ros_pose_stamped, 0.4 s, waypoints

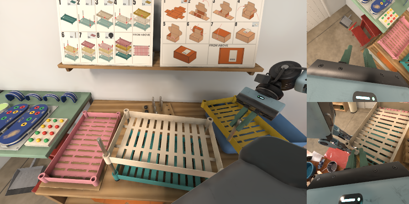R 276 -399 306, -8 78 -62, 100 9 -1, 11. L 368 494 334, 61 4 -79, 8 -100 0, 35. Base. Head -27 40. Camera 160 -38 630, 68 -35 -64, -45 -89 0
right_pose: {position: {x: 0.2763, y: -0.3990, z: 0.3063}, orientation: {x: -0.610, y: -0.663, z: -0.288, w: 0.325}}
right_gripper: {position: 0.0108}
left_pose: {position: {x: 0.3677, y: 0.4938, z: 0.3338}, orientation: {x: -0.947, y: -0.037, z: -0.320, w: 0.011}}
left_gripper: {position: 0.0351}
base: {forward: 0.0000, left: 0.0000, turn_left: 0.000}
head: {pan: -0.471, tilt: 0.699}

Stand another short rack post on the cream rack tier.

right_pose: {position: {x: 0.2258, y: -0.3349, z: 0.3230}, orientation: {x: -0.577, y: -0.676, z: -0.292, w: 0.353}}
right_gripper: {position: 0.0000}
left_pose: {position: {x: 0.3678, y: 0.4937, z: 0.3337}, orientation: {x: -0.947, y: -0.037, z: -0.320, w: 0.011}}
head: {pan: -0.469, tilt: 0.701}
